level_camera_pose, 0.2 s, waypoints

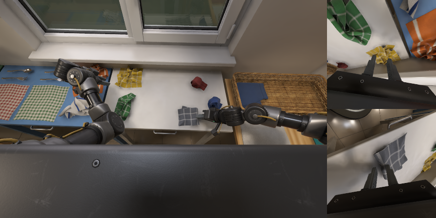R 211 708 291, -46 83 32, -87 -49 3, 25. L -327 607 464, 39 85 36, -69 0 73, 31. Base. Head 0 64. Camera 1538, 0 90 43, 100 0 0
R553677323454583532413451503025 L418652366539585536431500573031 B500500500 E500500

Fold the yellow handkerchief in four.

R554675322460586532410457503028
